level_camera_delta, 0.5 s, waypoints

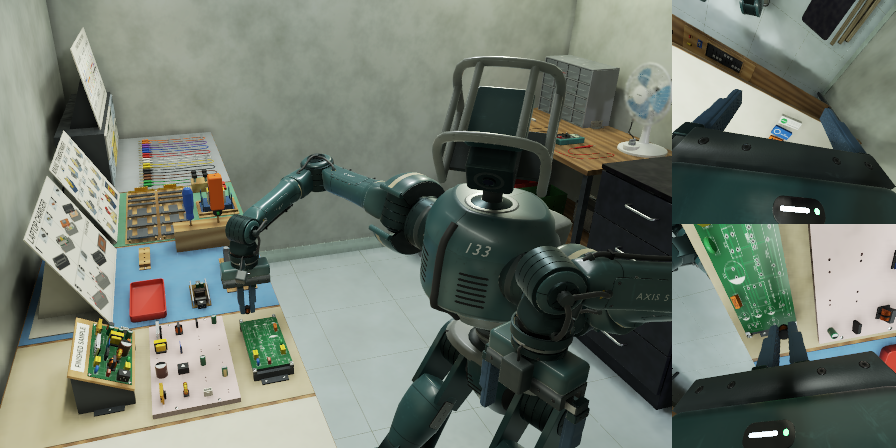R -212 805 1228, -1 100 -1, -96 -1 -29, 13. L 238 549 575, 0 100 0, 56 0 -83, 110. Base. Camera 865, 0 43 90, 100 0 0

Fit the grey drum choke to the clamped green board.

R515518506500500499494 L500500500 B500500500
